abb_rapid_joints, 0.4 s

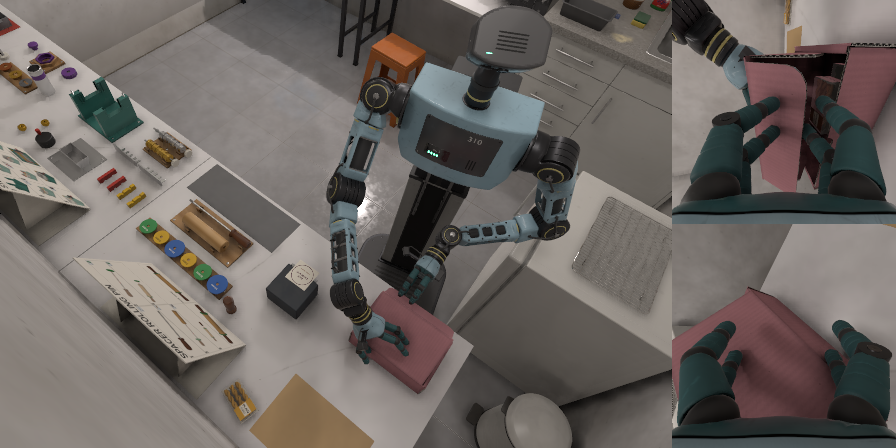R joints 38 3 -35 59 58 -63 89, 571 42 112, 17 67 -72, 39 -72 -58, 100, tips 19 -58 131, 19 58 131, -19 57 131, -19 -58 131. L joints -11 27 -54 115 -68 -46 81, 411 42 144, 95 -21 -24, -24 6 -97, 37, tips 19 42 135, 19 -12 131, -19 -12 131, -19 27 136. Torso joints 811. Base. Camera 953 -18 1253, -51 -17 -84, -42 91 7
T_ROB_R: MoveAbsJ [38.2,3.1,-34.7,58.6,58.4,-63.2,89.2], vmax, fine, tool0;
T_ROB_R: g_MoveTo 100.5;
T_ROB_R: Set_thumb [18.7,-58.3,131.5];
T_ROB_R: Set_index [18.6,58.4,131.2];
T_ROB_R: Set_middle [-18.6,56.7,131.4];
T_ROB_R: Set_ring [-18.6,-58.2,130.9];
T_ROB_L: MoveAbsJ [-11.3,27.1,-53.7,114.8,-68.1,-45.7,81.4], vmax, fine, tool0;
T_ROB_L: g_MoveTo 37.3;
T_ROB_L: Set_thumb [18.5,41.5,135.3];
T_ROB_L: Set_index [18.6,-12.0,131.4];
T_ROB_L: Set_middle [-18.6,-12.0,131.4];
T_ROB_L: Set_ring [-18.6,26.6,135.7];
Set_torso [810.6];
Set_base [0.0,0.0,0.0];

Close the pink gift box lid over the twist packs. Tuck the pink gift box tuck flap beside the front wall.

T_ROB_R: MoveAbsJ [37.9,3.3,-36.2,60.2,56.3,-63.3,90.2], vmax, fine, tool0;
T_ROB_R: g_MoveTo 100.8;
T_ROB_R: Set_thumb [18.6,-58.4,131.4];
T_ROB_R: Set_index [18.6,58.7,130.9];
T_ROB_R: Set_middle [-18.6,51.7,132.4];
T_ROB_R: Set_ring [-18.6,-58.0,131.2];
T_ROB_L: MoveAbsJ [-4.3,25.0,-52.0,121.0,-31.1,-59.0,53.4], vmax, fine, tool0;
T_ROB_L: g_MoveTo 43.2;
T_ROB_L: Set_thumb [18.5,49.5,133.3];
T_ROB_L: Set_index [18.6,-9.5,130.6];
T_ROB_L: Set_middle [-18.6,-9.3,130.4];
T_ROB_L: Set_ring [-18.6,35.3,136.2];
Set_base [0.1,-0.1,0.0];
